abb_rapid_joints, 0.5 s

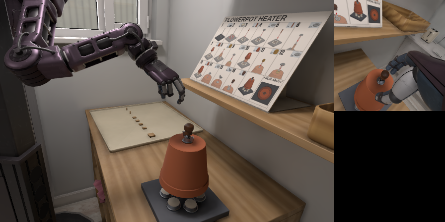R joints -48 6 89 116 25 -77 63, -77 -583 1135, 20 -20 -96, -56 -83 5, 50, tips 13 8 105, 20 70 105, 5 71 106, -8 34 55, -18 33 50. Torso joints 917. Base. Camera -659 -603 1319, 93 5 -37, 7 -100 5
MoveAbsJ [-47.8,6.2,89.1,116.1,25.2,-76.6,63.1], vmax, fine, tool0;
g_MoveTo 49.9;
Set_thumb [12.8,8.0,104.7];
Set_index [20.2,70.3,105.5];
Set_middle [4.7,70.5,105.7];
Set_ring [-8.2,33.9,55.4];
Set_little [-18.0,32.9,49.7];
Set_torso [916.9];
Set_base [0.0,0.0,0.0];

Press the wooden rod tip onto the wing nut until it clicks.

MoveAbsJ [-47.8,5.5,89.0,118.9,25.3,-78.7,63.9], vmax, fine, tool0;
g_MoveTo 50.0;
Set_thumb [13.4,7.6,104.6];
Set_index [20.2,70.5,105.5];
Set_ring [-8.3,33.9,55.0];
Set_little [-17.8,32.9,49.7];
